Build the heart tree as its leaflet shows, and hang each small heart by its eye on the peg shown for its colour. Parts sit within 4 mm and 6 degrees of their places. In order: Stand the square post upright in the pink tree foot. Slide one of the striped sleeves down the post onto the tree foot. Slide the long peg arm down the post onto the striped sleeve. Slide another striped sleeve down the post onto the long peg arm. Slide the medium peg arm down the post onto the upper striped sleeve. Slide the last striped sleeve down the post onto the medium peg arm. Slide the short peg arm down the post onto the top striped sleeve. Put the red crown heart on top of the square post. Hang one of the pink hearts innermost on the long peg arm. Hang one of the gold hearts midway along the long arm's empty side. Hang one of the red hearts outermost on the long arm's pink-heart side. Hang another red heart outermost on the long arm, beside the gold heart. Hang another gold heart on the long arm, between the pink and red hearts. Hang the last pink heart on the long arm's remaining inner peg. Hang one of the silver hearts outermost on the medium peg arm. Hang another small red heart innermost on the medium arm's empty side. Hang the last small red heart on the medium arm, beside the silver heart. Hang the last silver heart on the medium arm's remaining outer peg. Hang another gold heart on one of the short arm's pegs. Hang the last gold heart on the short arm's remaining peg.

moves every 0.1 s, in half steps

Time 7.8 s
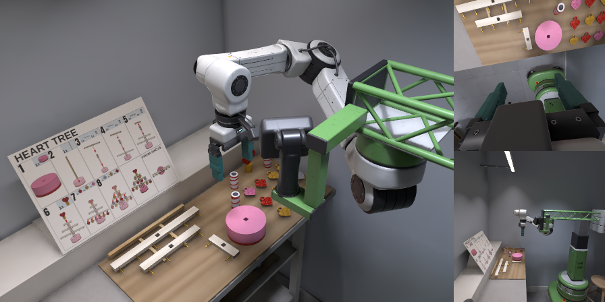C536 R493655445500600500570500572094e551614501

hold
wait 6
B500504506
B500515521
B499526535
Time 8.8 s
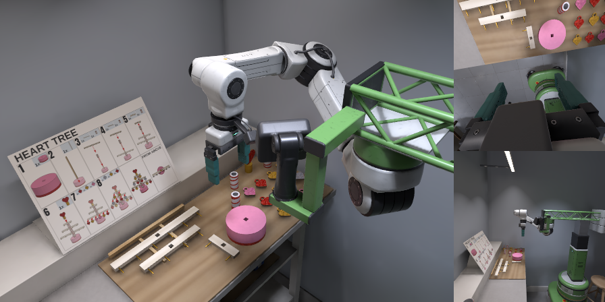C536 R489655439500600500567500574094e545614497

R498500496 B499531542
B499528539
B499518525
hold
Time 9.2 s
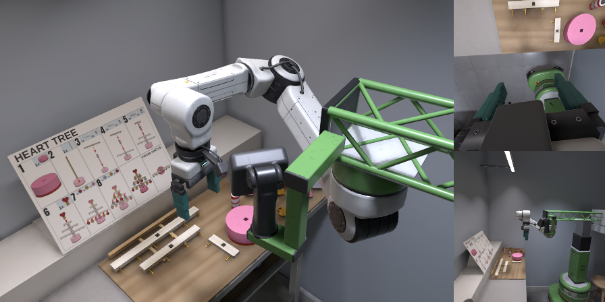C536 R474655414500600500559500581094e524614478

hold
hold
hold
hold
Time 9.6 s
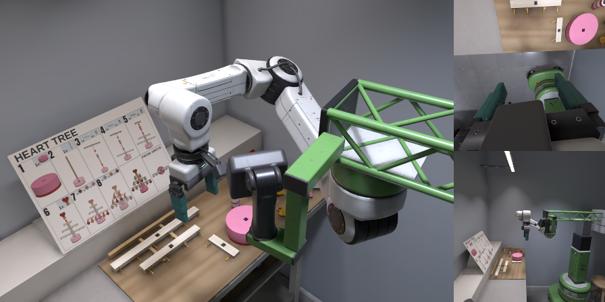C536 R474655413500600500559500581094e523614477

hold
R492510508500508502460
R484522520500518504460
R475536531500526504460
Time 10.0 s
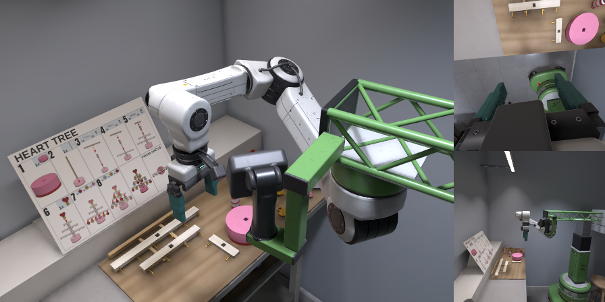C536 R472658415499600500564501577094e524615478

R469544537500532506500
R465548541498536506460
R465548543498538508460
R465548543500536508460
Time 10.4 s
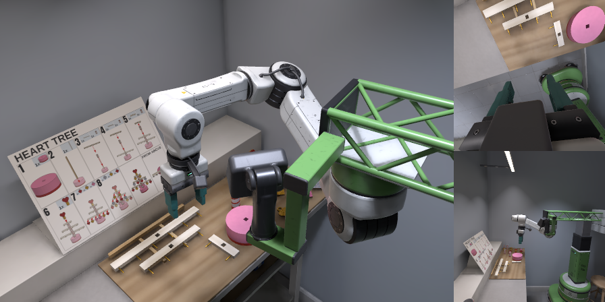C536 R465668424495600500581504558060e527619481

R465548543500536508462
R465550543500536508500
R465550543500538508500
R465548543498538508500
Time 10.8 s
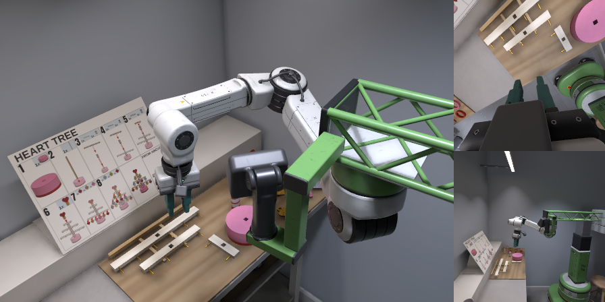C536 R457679433490599503594509534024e528624483

R465548543498536508500
R465548543500536508500
R465548543500536506500
R465548543500536506500
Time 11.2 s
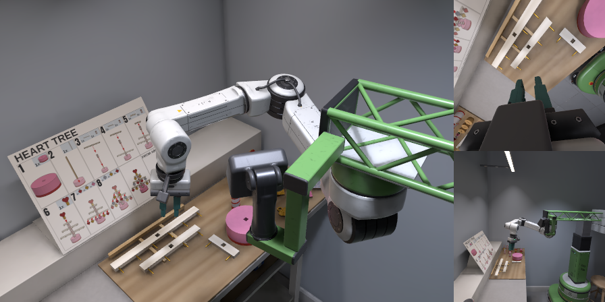C536 R450689443486599505599514507022e528629485

R465548543500538508500
R465548543500538508500
R467548543500536508500
R467548543500536508500
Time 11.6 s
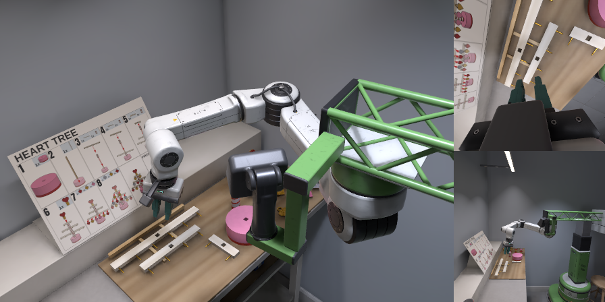C536 R443699451483598509597518483022e525635485

R467548543500536508500
R465548543500536508500
R465548543500536508500
R467548543500538508500
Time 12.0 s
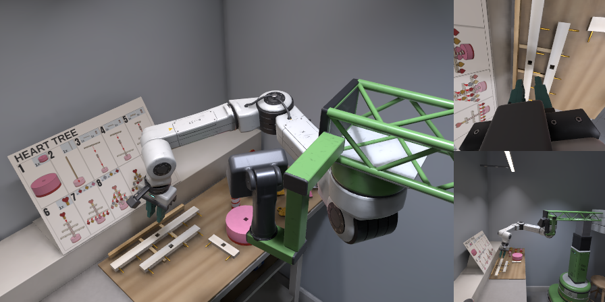C536 R435711462481597514586524454022e522641484

R467548543500536508500
R469552541500532506500
R473552537500526506500
R480546522500516504500
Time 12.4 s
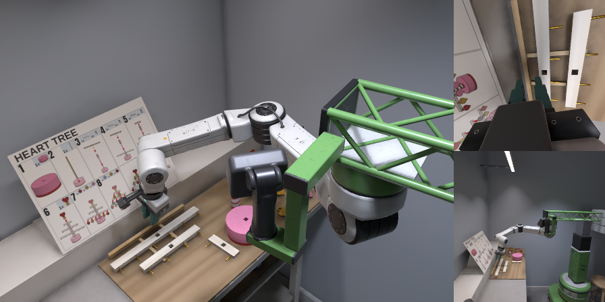C536 R429721470481596518573527437022e517648483

R488536512
R494522504
hold
R500498500500500500500
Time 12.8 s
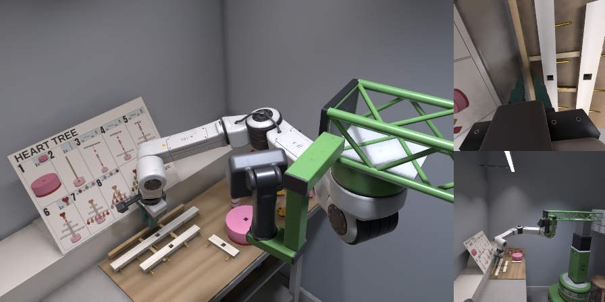C536 R427727472480596519569527433022e516652482

R502498500
hold
hold
R500498498
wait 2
R500500498
hold
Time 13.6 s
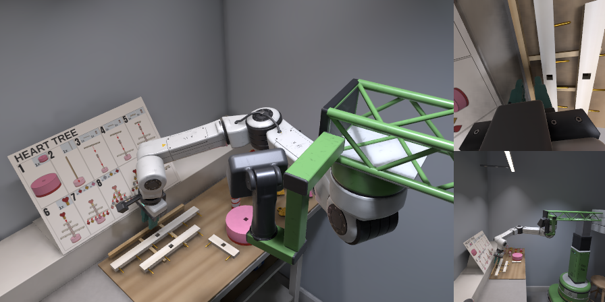C536 R427727472480596519569527433022e516651482

hold
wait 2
R500500500e500496500
Re500492500
Re498492498
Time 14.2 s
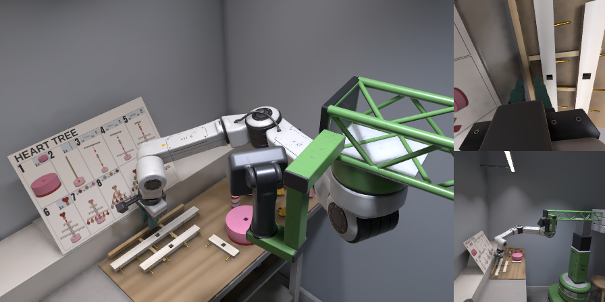C536 R427727472480596519569527433022e516651482

Re498492498
R500500500e498488498
Re496486496
Re498484496
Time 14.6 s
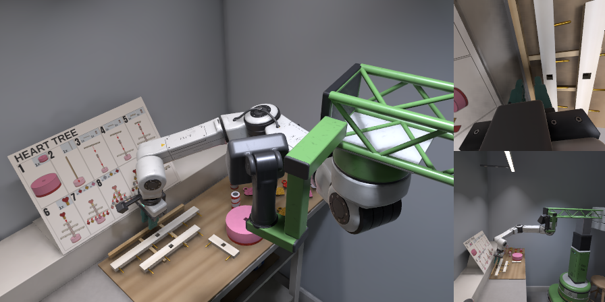C536 R427727472481596519569527433022e515648481

Re498484496
Re498482496
Re496482494
Re496482494
